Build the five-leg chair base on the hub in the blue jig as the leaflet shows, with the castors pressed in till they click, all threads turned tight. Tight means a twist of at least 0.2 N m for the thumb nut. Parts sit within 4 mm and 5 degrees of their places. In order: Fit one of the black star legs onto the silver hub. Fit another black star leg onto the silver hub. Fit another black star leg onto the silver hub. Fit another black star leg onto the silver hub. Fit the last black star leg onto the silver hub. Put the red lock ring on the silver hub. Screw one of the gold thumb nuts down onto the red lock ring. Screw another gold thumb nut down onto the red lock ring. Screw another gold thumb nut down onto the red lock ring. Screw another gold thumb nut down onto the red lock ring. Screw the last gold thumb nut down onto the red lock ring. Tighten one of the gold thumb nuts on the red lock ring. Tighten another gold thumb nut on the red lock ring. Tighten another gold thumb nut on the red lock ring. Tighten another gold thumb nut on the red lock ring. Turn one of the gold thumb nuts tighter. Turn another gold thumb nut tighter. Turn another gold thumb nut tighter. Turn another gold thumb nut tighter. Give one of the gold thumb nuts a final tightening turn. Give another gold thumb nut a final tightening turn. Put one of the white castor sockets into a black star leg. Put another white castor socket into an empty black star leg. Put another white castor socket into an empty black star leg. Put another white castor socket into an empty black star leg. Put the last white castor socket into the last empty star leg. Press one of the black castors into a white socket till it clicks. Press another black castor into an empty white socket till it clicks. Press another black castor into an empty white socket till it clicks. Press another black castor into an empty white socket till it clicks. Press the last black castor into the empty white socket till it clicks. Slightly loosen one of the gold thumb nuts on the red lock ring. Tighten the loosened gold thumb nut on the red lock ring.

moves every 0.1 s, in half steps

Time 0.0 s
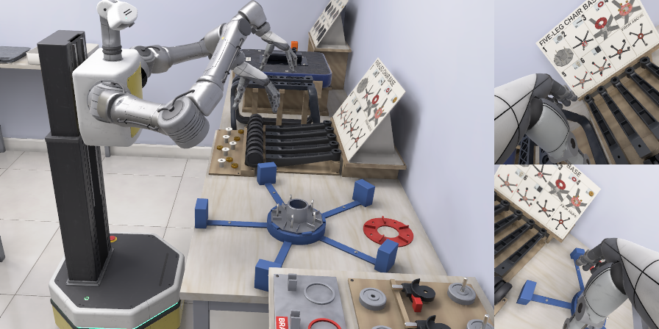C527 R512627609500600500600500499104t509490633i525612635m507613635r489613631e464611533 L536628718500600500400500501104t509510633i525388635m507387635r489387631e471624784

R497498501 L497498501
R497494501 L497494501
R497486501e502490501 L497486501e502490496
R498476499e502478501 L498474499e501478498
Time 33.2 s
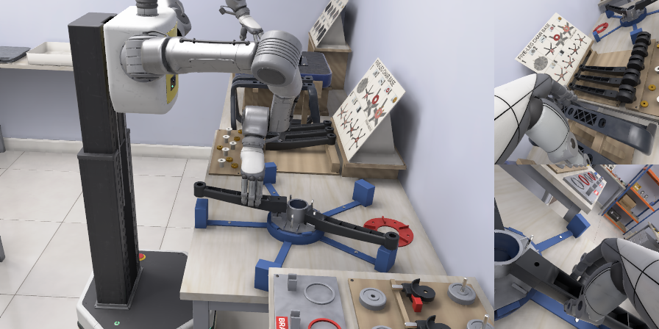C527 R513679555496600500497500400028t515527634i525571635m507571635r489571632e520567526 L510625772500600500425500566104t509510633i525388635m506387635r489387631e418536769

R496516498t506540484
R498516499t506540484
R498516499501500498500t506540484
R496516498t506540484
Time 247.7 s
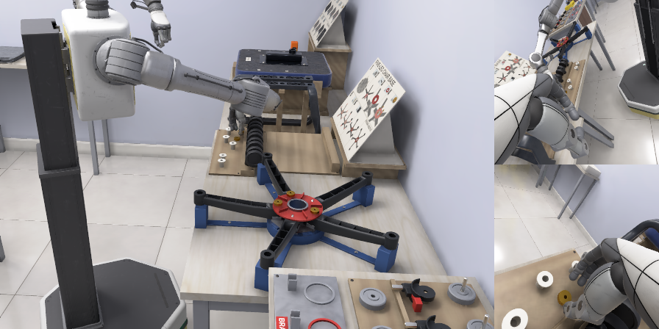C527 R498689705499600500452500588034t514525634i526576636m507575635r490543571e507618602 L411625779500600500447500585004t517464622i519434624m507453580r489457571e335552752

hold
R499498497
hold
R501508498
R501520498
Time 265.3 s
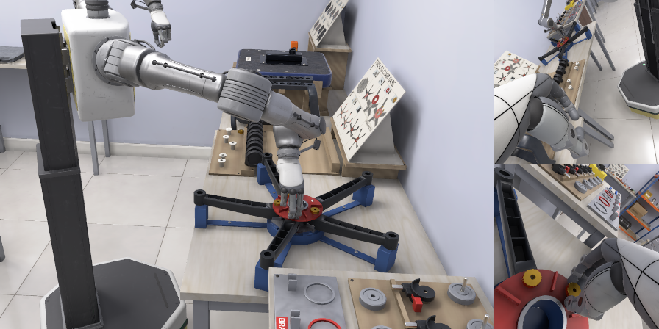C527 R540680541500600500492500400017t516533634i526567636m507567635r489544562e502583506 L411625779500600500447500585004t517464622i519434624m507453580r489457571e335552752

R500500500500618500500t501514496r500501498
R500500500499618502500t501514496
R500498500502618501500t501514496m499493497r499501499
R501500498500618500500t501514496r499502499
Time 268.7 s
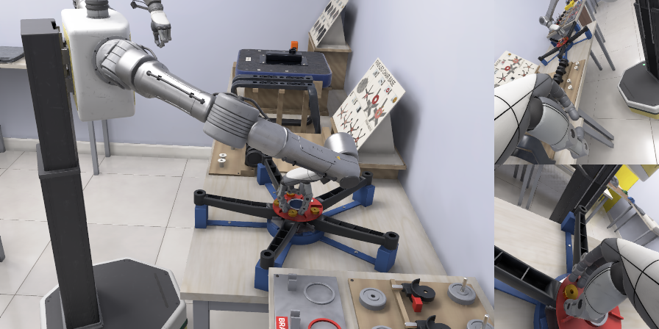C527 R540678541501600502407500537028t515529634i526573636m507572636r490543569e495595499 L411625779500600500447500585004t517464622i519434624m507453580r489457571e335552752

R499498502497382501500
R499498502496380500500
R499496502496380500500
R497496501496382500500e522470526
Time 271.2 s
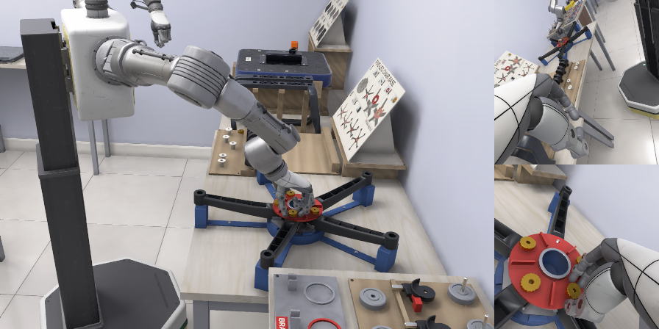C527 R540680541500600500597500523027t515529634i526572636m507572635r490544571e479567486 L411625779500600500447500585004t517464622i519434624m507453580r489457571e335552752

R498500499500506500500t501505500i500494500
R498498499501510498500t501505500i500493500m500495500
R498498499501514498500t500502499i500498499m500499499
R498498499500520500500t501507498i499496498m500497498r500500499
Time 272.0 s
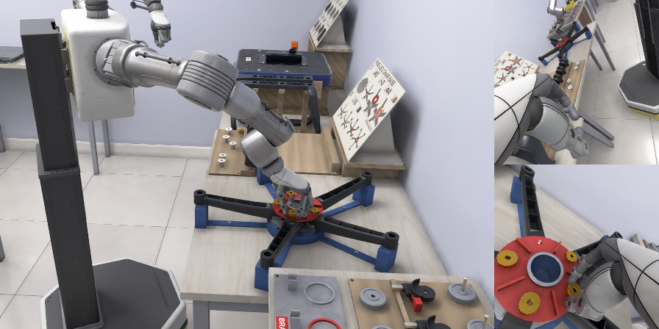C527 R540680541500600501597500476018t516533634i526566635m507567635r490544568e484571489 L411625779500600500447500585004t517464622i519434624m507453580r489457571e335552752

R499498502499614502500t501514496r500500497
R501498503497618501500t501514496r500500497e571546562
R502498501497618501500t501514496r500501497
R500498500499618502500t501514496r500501497
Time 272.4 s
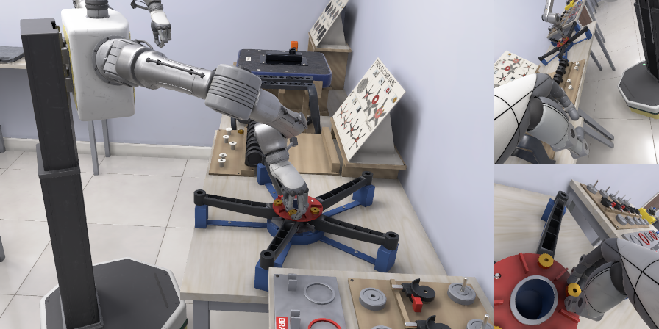C527 R540680541501600500545500411017t516533634i526566635m507567635r490544564e497580500 L411625779500600500447500585004t517464622i519434624m507453580r489457571e335552752

R500498500499620502500t501514496r500501497
R500500500499618502500t501514496
R502498501499618502500t501514496r499501498
R500498500500618500500t501513496m499493497
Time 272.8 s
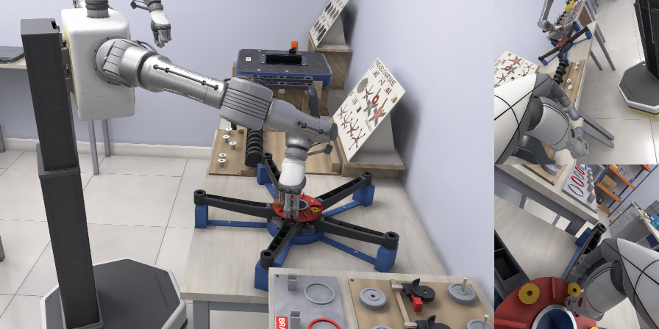C527 R540680541500600500460500408017t516533634i526566636m507568635r489545561e503589508 L411625779500600500447500585004t517464622i519434624m507453580r489457571e335552752

R500500500500618500500t501513496i498493498r500502499e505532512
R501500498502618501500t501513496
R501498498503620499500t501513497
R499498497501618498500t501513497
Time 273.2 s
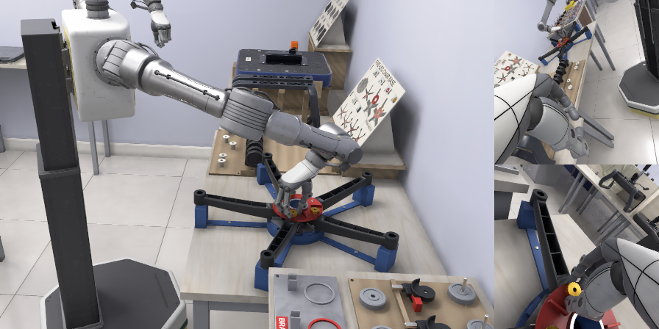C527 R540680541499600499407499462017t516534634i526567636m506567635r489547560e502596508 L411625779500600500447500585004t517464622i519434624m507453580r489457571e335553752

R499500497501618498500t501513496
R499500497503618499500t501513496m500494498
R499498497504618497500t501513496
R499498497504618497500t501513496
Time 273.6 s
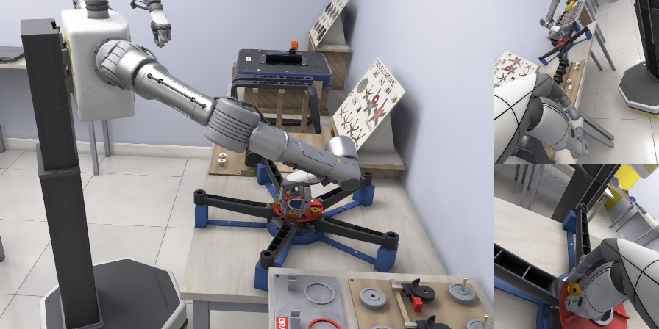C527 R540680541499600499417500556017t516533634i526566636m506567635r489547560e494598498 L411625779500600500447500585004t517464622i519434624m507453580r489457571e335553752

R499500497504620497500t501513496
R499500497501620498500t501513496e427460434
R498498499501620498500t501513496
R498500499502614496500t501514496
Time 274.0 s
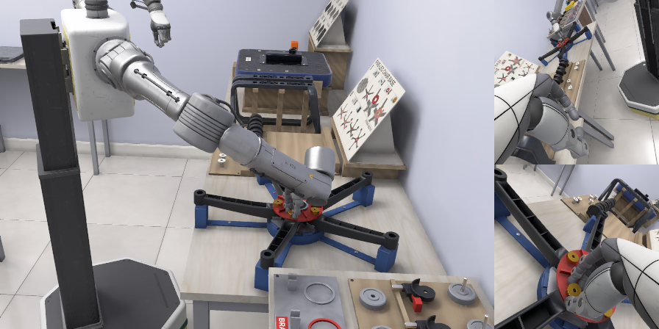C527 R540680541499600499491501600017t516533634i526566636m507566635r489547560e479590485 L411625779500600500447500585004t517464622i519434624m507453580r489457571e335552752

R499500497502590496500t501514496
R499498497502560496500t501514496
R499498497501530498500t501514496
R498498499501510498500t501514496
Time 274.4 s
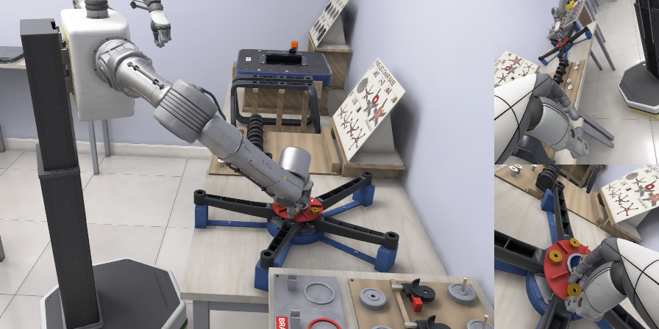C527 R540680541499600500537500593017t516533634i526566636m506567635r489547560e472583480 L411625779500600500447500585004t517464622i519434624m507453580r489457571e335552752

Rt501514496
Rt501514496
Rt500510497i499495498m500496498
Rt500503499i500498499m500499499
R498496499t500499500i500501500m500501500
R498494499
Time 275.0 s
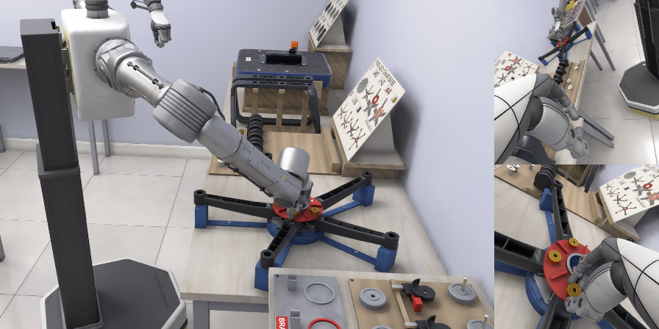C527 R540680541500600500538500592019t516532634i526567635m506568635r489547560e472583480 L411625779500600500447500585004t517464622i519434624m507453580r489457571e335552752

R498490499500496500500t500499500
R498486499500474500500t500499500i500501500m500501500
R499486497500446500500t500497500i500503500m500503500
R501492498500416500500
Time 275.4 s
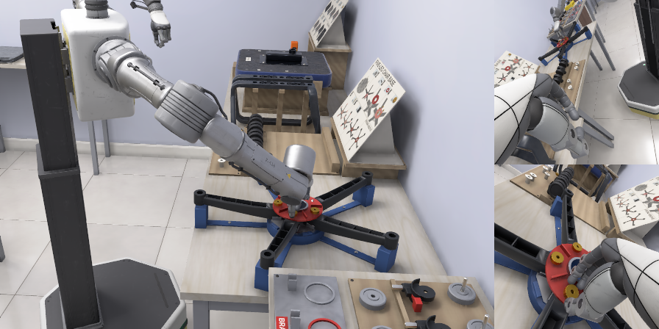C527 R540678541500600500519500598022t515530634i526568636m506570635r489547560e474585481 L411625779500600500447500585004t517464622i519434624m507453580r489457571e335552752

R500498500500392500500t500499500i500504500r500498504
R500500500499382502500r500499505
R500498500499380502500r500499506
R500498500497380501500m501501500r500499506
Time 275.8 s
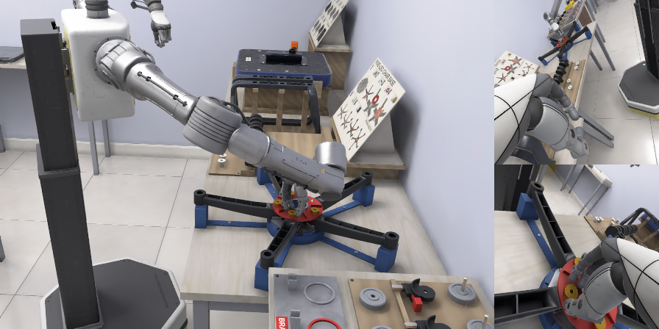C527 R540678541501600501450499586026t515529634i526572636m506572635r489546564e487595491 L411625779500600500447500585004t517464622i519434624m507453580r489457571e335552752

R499498502497380501500e575514575
R499498502496380503500r500498504
R499496502495380502500
R499498502496382500500r500499502
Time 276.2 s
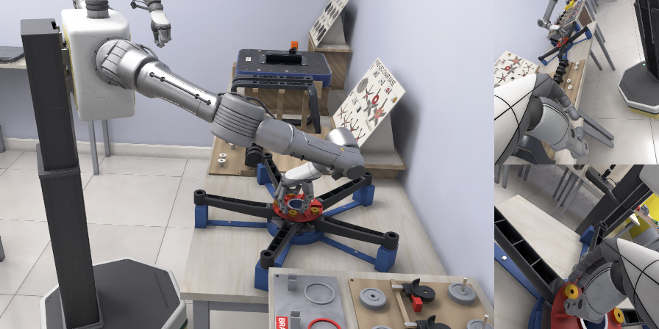C527 R540678541500600501400500505027t515529634i526572636m507572635r489544570e499596504 L411625779500600500447500585004t517464622i519434624m507453580r489457571e335552752

R499498502497382501500
R497498501497380501500
R497498501497380501500
R497498501498380499500
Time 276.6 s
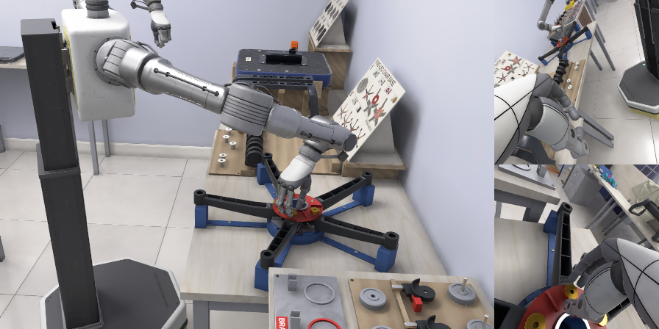C527 R540678541500600501433500426027t515529634i526572636m507572635r489543571e503591508 L411625779500600500447500585004t517464622i519434624m507453580r489457571e335552752

R497498501498382499500
R498498499498382499500
R498498499498380499500
R496500498498382499500e467456461
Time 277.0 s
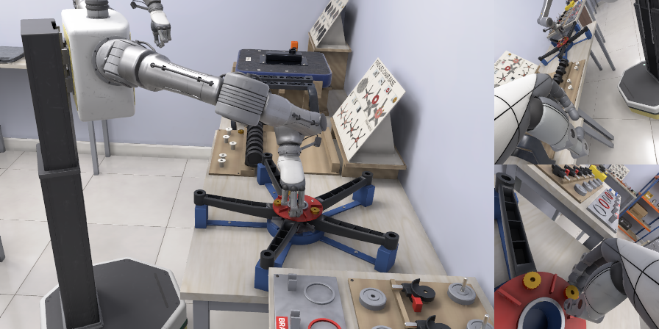C527 R540678541500600500515500401027t515529634i526572636m507572635r489543571e499584503 L411625779500600500447500585004t517464622i519434624m507453580r489457571e335552752

R496500498500382500500
R496498500500380500500
R496498498500380500500
R495500497503380499500
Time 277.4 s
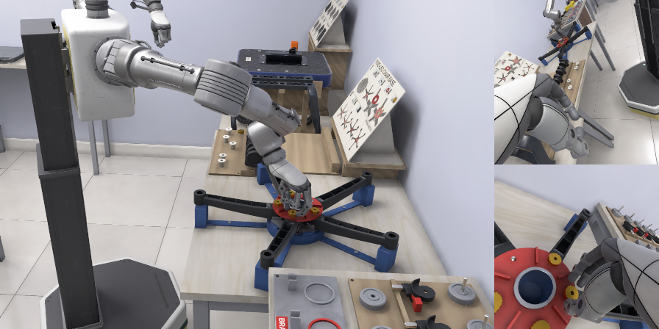C527 R540678541500600499586500448027t515529634i526572636m507573635r489543571e488574493 L411625779500600500447500585004t517464622i519434624m507453580r489457571e335552752

R495500497503384499500
R495502497503404499500
R499504497503428499500
R499508497503460499500
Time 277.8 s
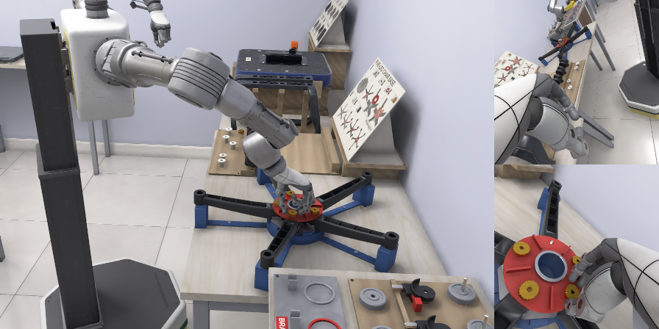C527 R540678541500600499599500517027t515529634i526572636m507573635r489543571e478568486 L411625779500600500447500585004t517464622i519434624m507453580r489457571e335552752

R498510499503484499500
R496510498
R498504499503500499500
hold
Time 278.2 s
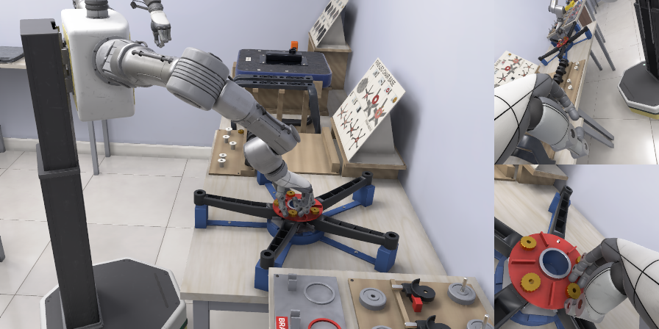C527 R540680541501600500597500524026t515529634i526572636m507571635r489543571e478568486 L411625779500600500447500585004t517464622i519434624m507453580r489457571e335552752

R498500499
Rt500501500i500497500m500500501
R498500499500502500500t501504501i500494500m500496501
R498500499500504500500i500494500
R498500499500508500500t501505500i500494500m500495500
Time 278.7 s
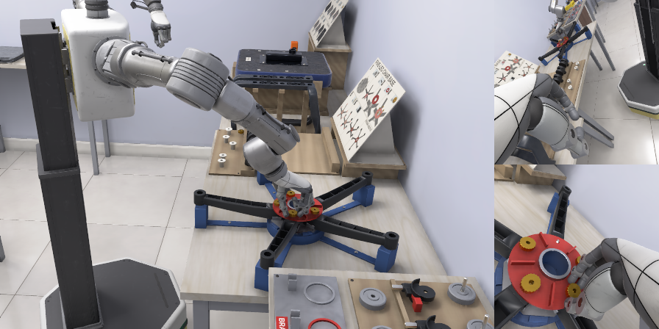C527 R540680541501600500598499522021t515531635i526568636m507569636r489543571e478568486 L411625779500600500447500585004t517464622i519434624m507453580r489457571e335552752

R498500499500510500500t500502499i500498499m500499499
R498500499500512500500t501508498i499496499m500497499r500500499
R498500499500518500500t501513497i498494498m499495498r500500497e513502509
R498500499500534500500t502516495i498492497m499493497
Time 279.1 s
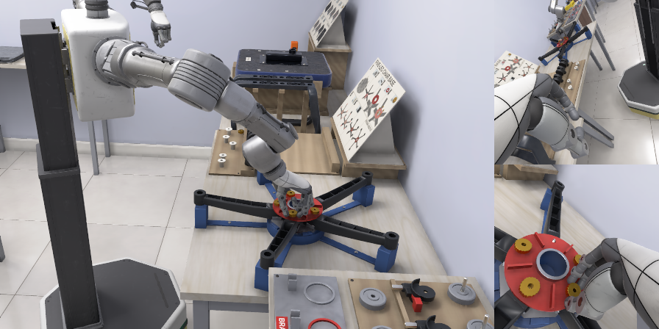C527 R540680541500600500599500514019t516532634i526567636m507568635r489543571e479569486 L411625779500600500447500585004t517464622i519434624m507453580r489457571e335552752

R498500499500552500500t501515495r500500497
R500500500500582500500t501516495i499491497m500493497r500500497
R500500500500606500500t501515496r500500497
R499498502499616502500t501515496r500500497
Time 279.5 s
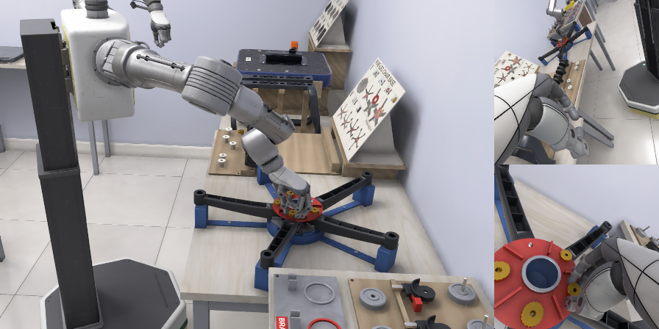C527 R540680541500600501590500457017t516533634i526566635m507566635r489543566e487574491 L411625779500600500447500585004t517464622i519434624m507453580r489457571e335552752

R499500502497618501500t501515496m500494498r500501497e571550562
R499500502497618501500t501515496r500501497
R499500502497618501500t501516496r500501497
R500500500499618502500t501515496
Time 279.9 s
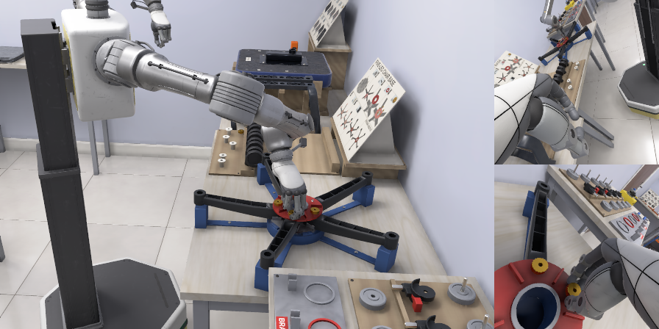C527 R540680541501600500524500403017t516534634i527566635m507567635r489544563e499584502 L411625779500600500447500585004t517464622i519434624m507453580r489457571e335552752

R500500500499618502500t501515496r500501498
R500500500499618502500t501515495
R500500500500618500500t501515495r500502499
R501500498500620500500t501515495
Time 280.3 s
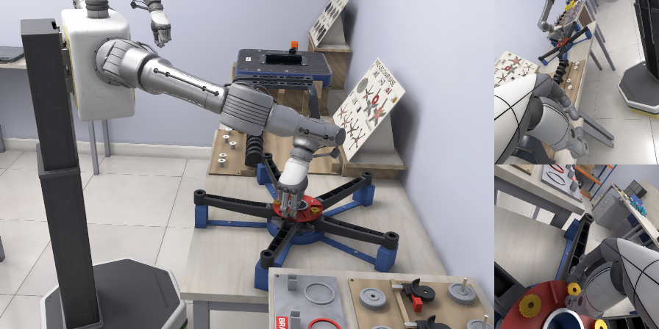C527 R540680541500600499441500419016t516534634i527567635m507567635r489546561e503593509 L411625779500600500447500585004t517464622i519434624m507453580r489457571e335552752

R501500498502618501500t500514496m500493497
R501500498502618501500t500514496
R499500497501618498500t500514496e480520478
R499500497501618498500t500514496
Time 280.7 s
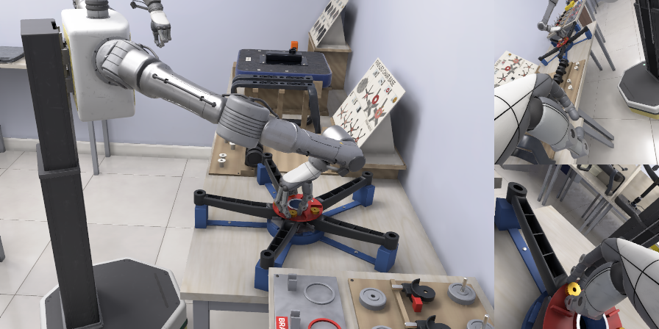C527 R540680541500600499400500494016t516534634i527567636m507567635r489547560e501599506 L411625779500600500447500585004t517464622i519434624m507453580r489457571e335552752

R499500497503618499500t500515496
R499500497503618499500t500515496
R499500497501620498500t500515496
R497500496501620498500t500515495
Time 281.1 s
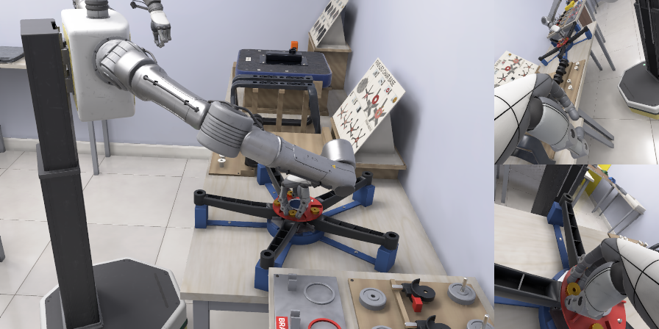C527 R540680541499600499432501573016t516534634i527566635m507567635r489547560e490599494 L411625779500600500447500585004t517464622i519434624m507453580r489457571e335552752

R497500496504618497500t500515496
R498500499504618497500t500515496
R498500499502614496500t501515496
R499500497502590496500t501516495m499495499
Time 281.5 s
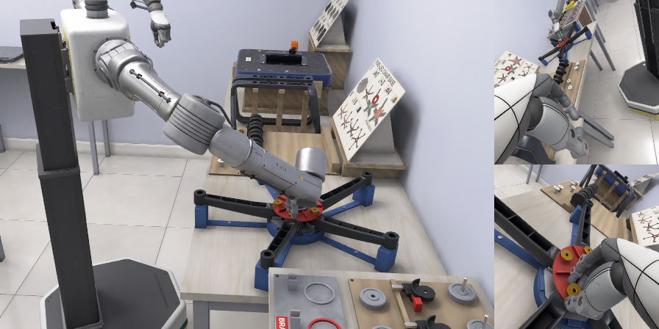C527 R540680541499600499511501599016t516533635i527566635m507566635r489547560e475590482 L411625779500600500447500585004t517464622i519434624m507453580r489457571e335552752

R498500499501560498500t501516495
R498500499501532498500t501516495m500494498
Rt501516496
Rt501516496
